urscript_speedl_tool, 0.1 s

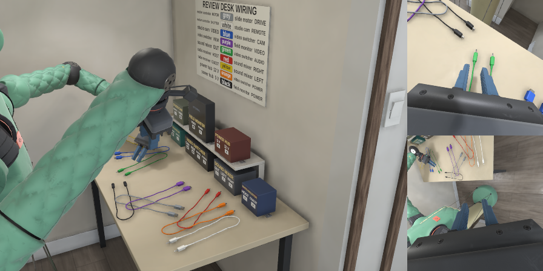R -130 344 811, -15 85 50, 51 50 -70, 30. L -337 827 1691, -46 70 -54, -76 0 65, 26. Base. Camera 890, -1 39 92, 100 1 0

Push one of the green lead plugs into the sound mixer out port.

speedl(in_tool([0.000, 0.000, 0.000, 0.00, 0.00, 0.00]), a=5) # right
rq_move(186) # right
speedl(in_tool([0.014, -0.001, 0.050, 0.00, 0.00, 0.00]), a=5) # left
rq_move(195) # left
set_base([0.000, 0.000, 0.00])
